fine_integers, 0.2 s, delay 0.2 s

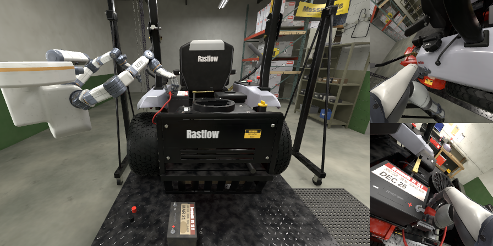R 456 -458 1325, 5 -7 -100, 64 -76 8, 19, tips 15 30 124, 22 63 126, 4 64 125, -13 59 121, -28 59 109. L 459 -8 1356, 0 0 -100, -100 0 0, 96, tips 15 12 123, 21 -106 124, 4 -106 125, -13 -107 122, -28 -104 102. Camera -168 -1222 1476, 65 68 -33, 72 -69 -1
45583,-45755,132515,28740,10502,294,1878,1452,2985,12437,2167,6290,12605,439,6437,12521,-1290,5880,12128,-2804,5927,10937,45930,-770,135607,22224,-22197,20,9600,1503,1195,12310,2112,-10563,12425,396,-10616,12531,-1257,-10692,12153,-2817,-10435,10223

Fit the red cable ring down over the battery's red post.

45562,-45722,132240,28828,10530,269,2656,1456,2493,12450,2143,6751,12627,438,6871,12531,-1252,6410,12144,-2804,6427,10936,45976,-763,135606,22224,-22194,16,9600,1503,1195,12310,2112,-10563,12425,396,-10616,12531,-1257,-10692,12153,-2816,-10435,10223
